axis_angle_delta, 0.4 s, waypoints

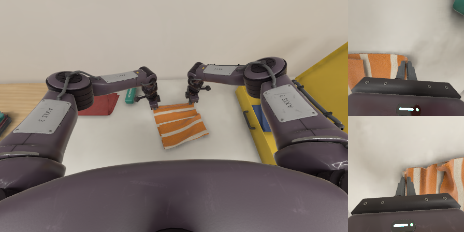R 606 -145 41, 7 1 -100, -99 -14 -7, 5. L 575 106 41, 7 2 -100, 97 21 7, 6. Base. Head -3 60. Camera 125 -3 703, 49 -3 -87, -5 -100 0

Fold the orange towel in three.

right position: -1.6 -0.5 1.8; rotation: 0.17 -0.89 0.42 4.4; gripper: 0.0
left position: -2.6 -0.5 1.9; rotation: 0.27 -0.91 0.31 0.1; gripper: 0.7
base: -0.1 0.0 0.0
